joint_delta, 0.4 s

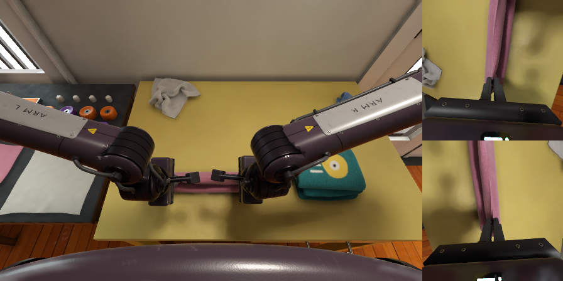R joints 101 30 -123 135 -61 -36 98, 359 -85 865, 40 10 -91, 92 -1 40, 4. L joints 101 37 -124 137 -59 -38 92, 354 109 866, 40 -11 -91, -92 0 -40, 5. Torso joints 717. Base. Head 0 56. Camera 125 0 1416, 56 0 -83, 0 -100 0

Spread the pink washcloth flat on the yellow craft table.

R421385456520392306693502 L415419459520441295624502 B500500500
